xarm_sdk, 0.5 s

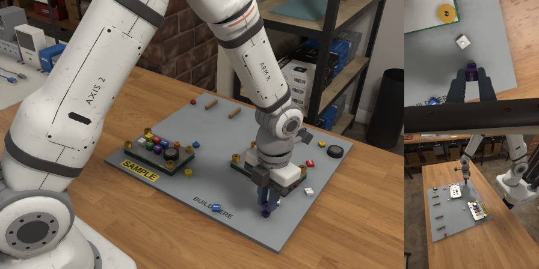R 476 -171 902, 0 1 -100, -20 -98 -1, 18. Base. Camera -94 -450 1508, 64 52 -57, 63 -78 0
arm.set_servo_cartesian([475.7, -171.4, 902.3, -179.7, 0.0, -11.4])
arm.set_gripper_position(136)
base.move(0.0, 0.0, 0.0)

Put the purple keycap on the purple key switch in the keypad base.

arm.set_servo_cartesian([475.7, -171.4, 890.1, -179.7, -0.1, -11.5])
arm.set_gripper_position(58)
base.move(0.1, 0.0, 0.0)
